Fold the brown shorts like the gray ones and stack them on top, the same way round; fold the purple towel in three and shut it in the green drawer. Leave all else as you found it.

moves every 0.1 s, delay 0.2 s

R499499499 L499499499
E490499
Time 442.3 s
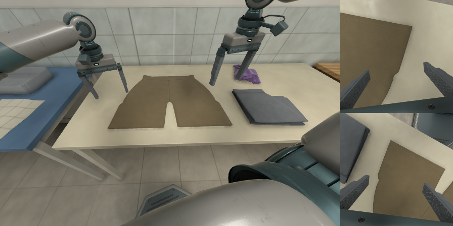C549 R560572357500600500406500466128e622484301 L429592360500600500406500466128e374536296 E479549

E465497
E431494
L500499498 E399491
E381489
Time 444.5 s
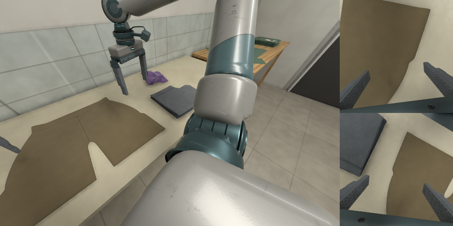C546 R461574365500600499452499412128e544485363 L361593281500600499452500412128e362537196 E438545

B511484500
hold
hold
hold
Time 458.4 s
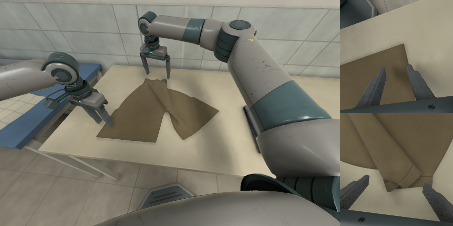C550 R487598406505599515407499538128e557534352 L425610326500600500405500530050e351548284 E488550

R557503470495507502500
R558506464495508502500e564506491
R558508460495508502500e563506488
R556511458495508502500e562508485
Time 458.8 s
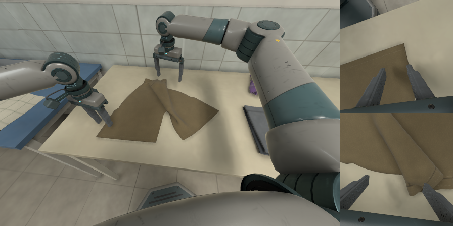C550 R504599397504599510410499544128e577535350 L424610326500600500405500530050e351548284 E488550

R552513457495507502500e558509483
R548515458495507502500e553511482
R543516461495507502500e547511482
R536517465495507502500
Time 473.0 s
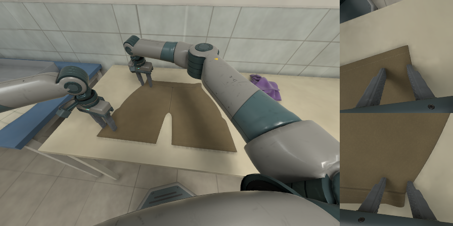C550 R462619410507598520405500530049e530549350 L426620326500600500405500530050e352554285 E488550

R501503500 L501502499
R501504500 L501503500
hold
R501503500500500501494 L501502500500500500493
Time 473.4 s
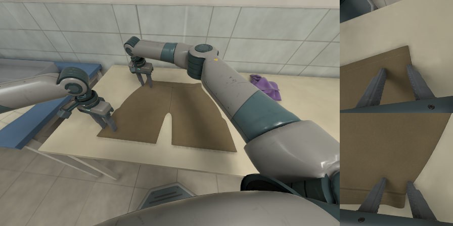C550 R462620411507598520405500530049e529550350 L426621326500600500405500530050e352554285 E488550

hold
hold
hold
R501503500500500500494 L501502499500500501494
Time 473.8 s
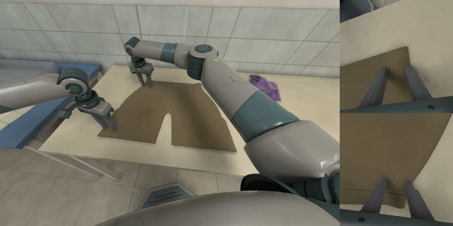C550 R462620411506598520405500530044e529550350 L426621326500600500405500530043e352555285 E488550

R501502500
R501502500500500500494 L501501499500500501494
hold
R501502500500500500493 L500502500500500500494
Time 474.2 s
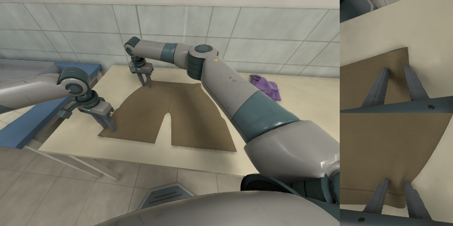C550 R462620411506598520405500530033e529550350 L426621326500600500405500530032e352554285 E488550

hold
R501502499500500500495 L500501500500500500494
hold
R502503499501500500493 L500502499500500501494
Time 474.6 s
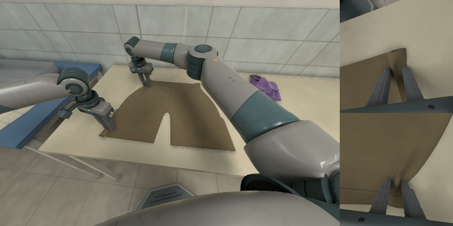C550 R462620411506598520404500530022e529550350 L426621326500600500405500530021e352554285 E488550

hold
R502503500500500500494 L500502499500500501494
R501502500
R501503500500500500497 L500501499500500500495
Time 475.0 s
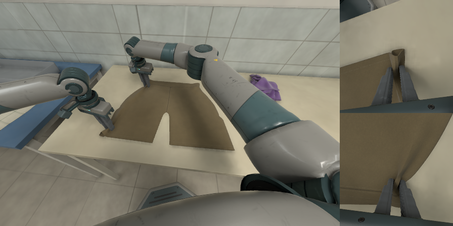C550 R462620411506598521404500530011e529550350 L426621326500600500405500530012e352554285 E488550

hold
L500502499
R501502500
hold
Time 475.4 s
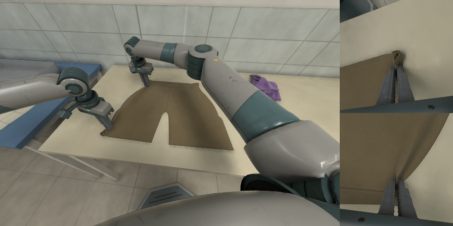C550 R462620411506598520404500529007e529550350 L426621326500600501405500530006e352555285 E488550

hold
R501503500 L500502499499500501490
hold
hold
R501502500 L500502499500500500500
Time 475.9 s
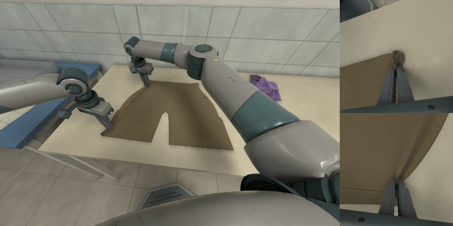C550 R462620411506598520404500529007e529550350 L426621326500600500405500530005e352555285 E488550

hold
hold
R501503500
hold
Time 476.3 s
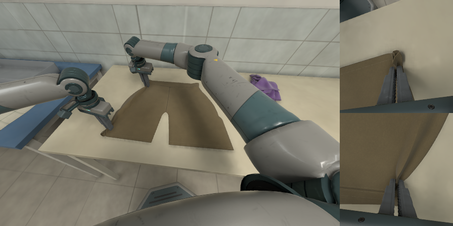C550 R462620411506598520404500529007e529550350 L426621326501600501405500530005e352555285 E488550

hold
R501502500
hold
hold
R501503500
hold
hold
hold
R501502500
hold
hold
R501503500
hold
hold
hold
R501502500
hold
hold
R501503500
hold
hold
hold
R501502500
hold
hold
R501503500
hold
hold
R501502500
hold
R501503500
hold
hold
R501502500
hold
R501503500
hold
hold
R501502499
hold
R501503500
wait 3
R502496500 L503494499
R503490499500500501500 L506485498499499501500
R504484499500499502500 L511475498499498502500
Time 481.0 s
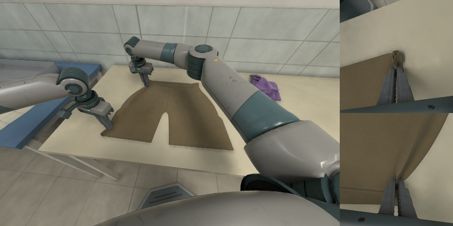C550 R462620411506598520404500529007e529550350 L426621326501600501405500530005e352555285 E488550

R506479498500499503500 L516468497500498503500
R508478498501498504495 L521464496501498505500
R509480498501497506500 L524462496501497506500
R510481499502497507500 L528461496501497507500
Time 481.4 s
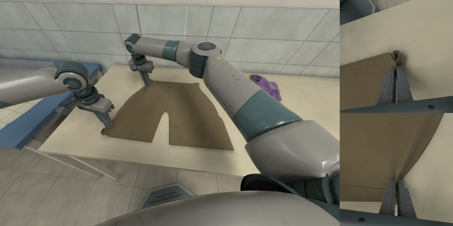C550 R464615410504598520404498528004e534548351 L430612325498600500404498528004e356549289 E488550

R511482498502496507500 L531461496501496507500
R512482498501495508500 L534462495502496508500
R513482497501495508500 L535464495502495508500e542457531
R514483498500494509500 L536466495502495508500e545448527
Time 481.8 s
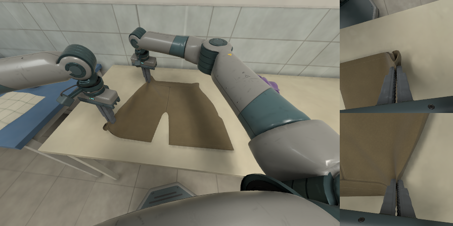C550 R466610410497597522404491525004e544546352 L438601324491600502403491525004e365540299 E488550

R514484498500494509500 L536469495501494508500e548450525
R514486498499494509500 L536472495501495508500e548453521
R513488497499495508500 L535476495501495507500e548454516
R512489498499495507500 L531479495501496506500e544460512
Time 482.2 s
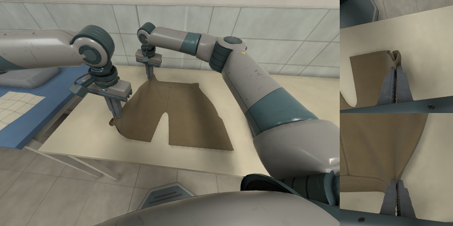C550 R471605410485596522404481518004e555545353 L450590323481598503404481518004e380524307 E488550

R511490498500496506500 L527483495501496505500
R508493498 L518488496
hold
hold
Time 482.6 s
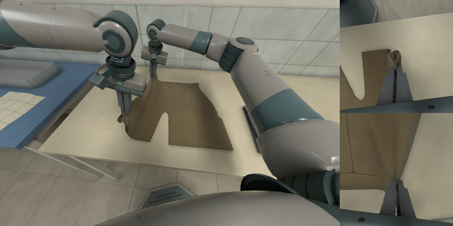C550 R474602409478595521404475514004e563546353 L459585322475597503404475514004e392512311 E488550

L500499499
hold
L501499499501500501500
hold
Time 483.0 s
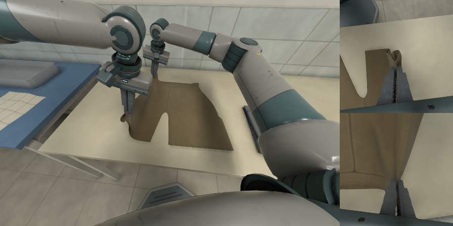C550 R474602409477595521404474513004e564546353 L460584321474597503404474513004e394512311 E488550

hold
hold
hold
hold
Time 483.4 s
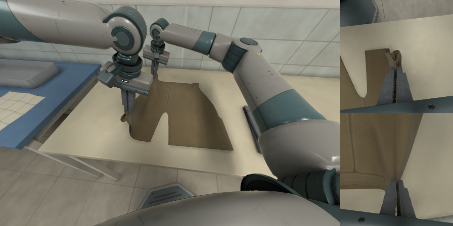C550 R474602409477595521404474513004e564546353 L460584321474596503404473513004e394512311 E488550

R499499499 L499500499
R498499499
hold
L499499499
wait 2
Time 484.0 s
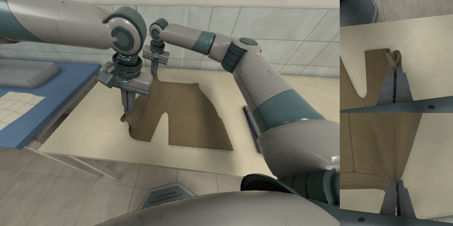C550 R474602409477595521404474513004e563546353 L460584321474596503404473513004e394512311 E488550

hold
B499498500
B497491500
L501499498 B493479500
B488466500
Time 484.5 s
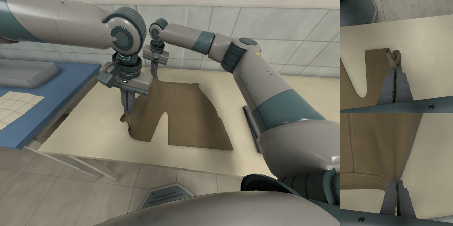C550 R474602409477595521404474513004e564546353 L460584321474597503404474513004e395512311 E488550

B484454500
B481446500
B480441500
B479440500
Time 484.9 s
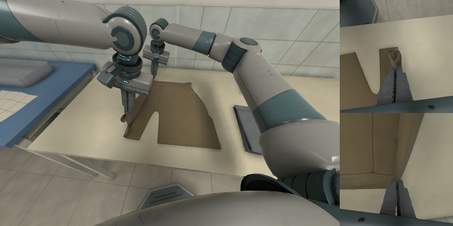C550 R474601409477595521404474513004e564546353 L460584321474596503404474513004e395512311 E488550

B480442500
B482448500
B485456500
B489468500
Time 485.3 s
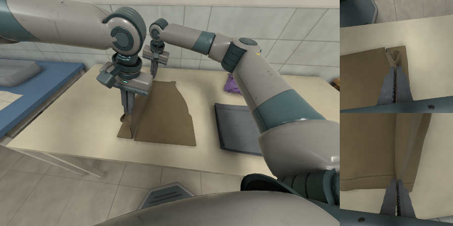C550 R473601409476595521405473513004e562546353 L460584321473596503405473513004e393512311 E488550

B493481500
hold
hold
hold
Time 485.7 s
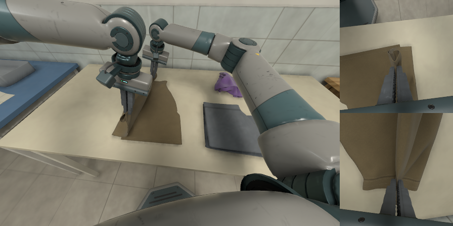C550 R473602409477595521404474513004e562546353 L459584321473596503405473513004e393512311 E488550

hold
hold
hold
L500499499
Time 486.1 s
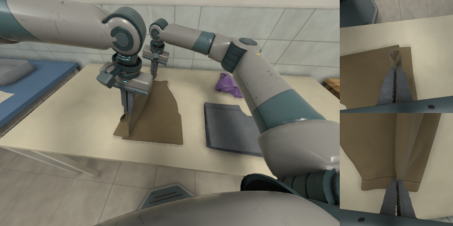C550 R474602409477595521404474513004e563546353 L460584321474596503404474513004e394512311 E488550

hold
hold
hold
hold
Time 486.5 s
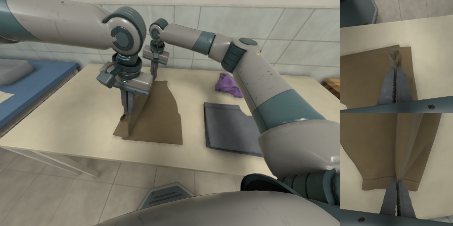C550 R474602409477595521404474513004e563546353 L460584321474596503404473513004e394512311 E488550

hold
hold
R502500499500499502500 L507502498500499502500
R504501499501499504500 L514505497501498504500
R506503498501498507500 L523509495501497507500
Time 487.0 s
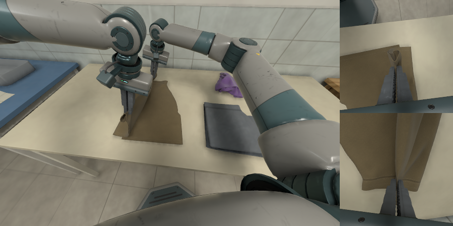C550 R474602409476595521405473513004e564546353 L461585321473596503405473513004e395512311 E488550

R507504498501497509500 L528512495501497508500
R508505498501497510500 L531515494501497509500e553496518
R508506498501496510500 L532517494501496510500e560488513
R508507498501496511500 L533519493501496511500e565488511
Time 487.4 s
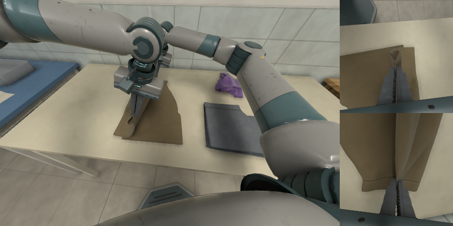C550 R476603409468592521407466510004e570550353 L468588320465594503407465510004e408511316 E488550

R509508498501496512500 L534521493501495511500e567496511
R509508498501496512500 L534524493501496511500
R509510498500495512500 L534526494501496511500
R508511498499495512500 L532529493501497511500
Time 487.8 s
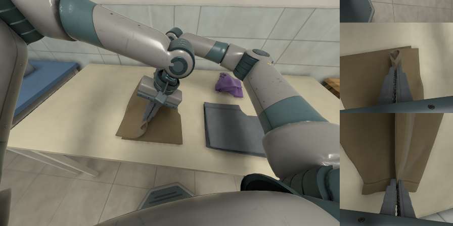C550 R478606409456588520411454506004e580556351 L478595318454589502411454505004e429508320 E488550

R508512498498494511500 L531529494501497510500
R508512498498494511500 L529530494501497510500
R508512498499495510500 L527529494501497509500
R507513498498496510500 L523528495501498509500
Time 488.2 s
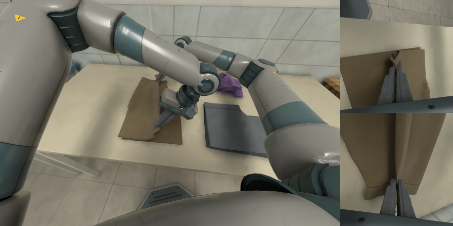C550 R481610408443581515418443501004e587564348 L490605316442582500418442501004e449515322 E488550

R507514498498497508500 L520526495500499508500
R506513499498498507500 L517524496500500507500
R504511499498498506500 L514521497500500505500e525529502
R503508499 L509514498500500503500
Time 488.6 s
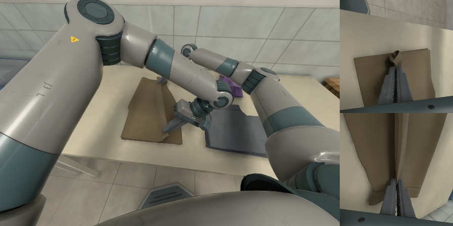C550 R483614408436576512423436499004e591571346 L496613315435576499424435499004e464523322 E488550

L504508498
R500501499500500501500
L499500498500500500500
hold
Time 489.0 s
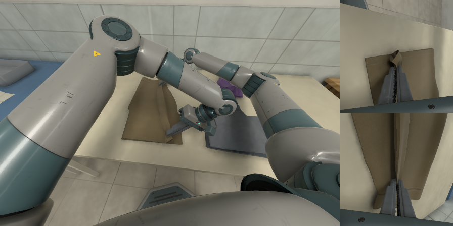C550 R484617408434574510426433499004e592574345 L498617315433574500426433499004e468528323 E488550

hold
R497497499500500500512 L498497498500500500512
R495495499500500500526 L495495498500500500526
R492492498 L493493498
R492492498500500500514 L492493499500500500514
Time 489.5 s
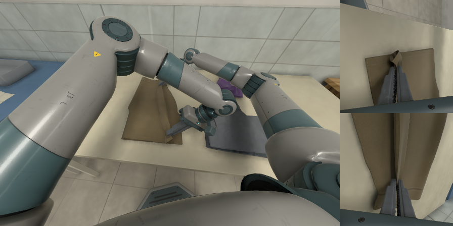C550 R484617408433574510426433500027e592573345 L498617315433574500426433500028e467528323 E488550

R491492498 L491492499
R491493499500500500512 L491492499500500500512
R491492499 L491492499
R492493499 L492493499
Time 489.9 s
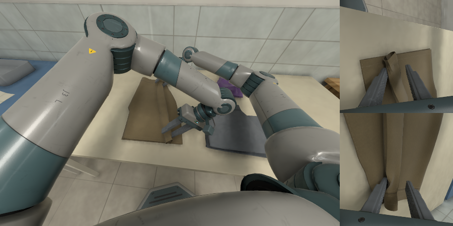C550 R482614408433574510426433500055e590572346 L495615315433574500426433500055e465526323 E488550

R494494499
R497496499
hold
L499499499
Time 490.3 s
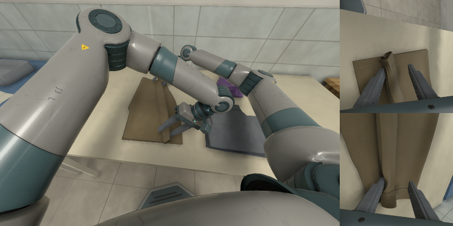C550 R479613408433574510426433500056e589572346 L493613315433574500426433500056e463525323 E488550

hold
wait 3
R499496498500500498500 L499496500500499498500
R500493498500499495503 L499494500500499496503
R499491498500499493500e489484506 L498491501500499493500
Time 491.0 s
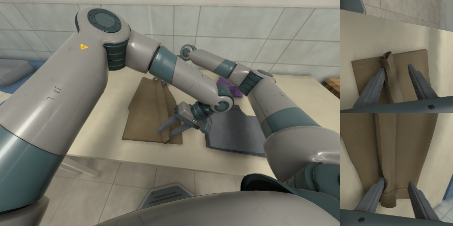C550 R479612408433574510426433500056e589571346 L493613315433575500425433500056e463524323 E488550

R499490499500499492500e487480507 L498490501501499492504
R499490498500499491500e485481507 L498490502501499491500
R499490498500499491504e484481507 L499490502501499491500
R500490498500499490500e482481507 L499490502500499490500
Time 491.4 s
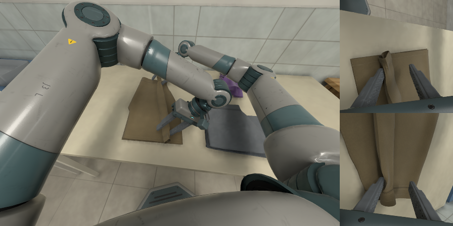C550 R479610408439579509421439499059e586566348 L493610316439580499420439498061e457522324 E488550

R500490498500498489500e481481506 L499490503500499490505
R499490497500498489500 L498490503500499489500
R499491497500498488505 L498491503501499489500
R500492497500499488500 L498492503501499488500
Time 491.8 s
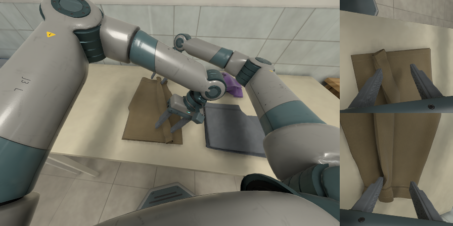C550 R479607407448585508414448498063e581560350 L493607317449586499414449498066e448519324 E488550

R500493497500499487500 L499494504501499488505
R500494496500499487500 L498495504500499487500
R500497496499498486505 L499497504500499487500
R500498496499498486500 L498498505500499487500
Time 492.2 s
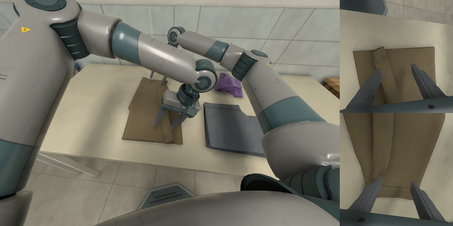C550 R480605407460592507408461497068e574554352 L493605318461592499408461496071e438518324 E488550

R500499495499498486500 L499500505501499486504
R500500494499499486500 L498501505501499486500
R501501493499499485505 L498502505501499485500
R501502492499499485500 L499503505501499485500
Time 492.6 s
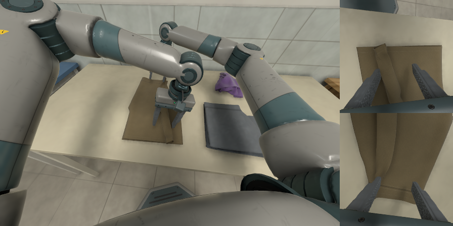C550 R480605406475597505403475495073e566549353 L493605320475597499403475495075e427520324 E488550

R501503491499499485500 L499504505501498485505
R502505491500499485500 L499505505501498485500
R502505490500499485504 L499506505501499485500
R503506490499499484500 L499506506502499485500
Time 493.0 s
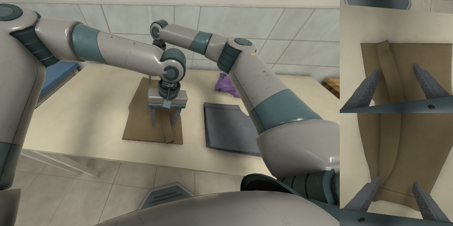C550 R481607403493600503400493494082e557546353 L492607323493600499400493493080e415524323 E488550

R503508489499499485504 L500508507502499485506
R504511489499499485500 L500511507501499486500
R506514489500499486504 L502514507501499486504
R511519489500499487500e483503498 L508519507501500488500
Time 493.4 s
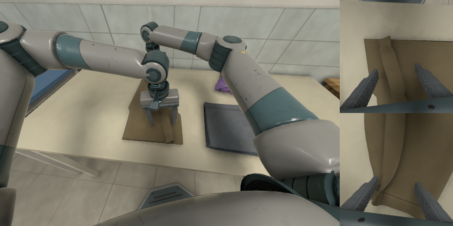C550 R482609401507600502401507493086e548545353 L492609325508600501401508492086e404531321 E488550

R516522490500499489500e493506499 L515522507501500490500
R525518494 L524518505501500493500
R532511497 L532511504
R537504500 L537505502
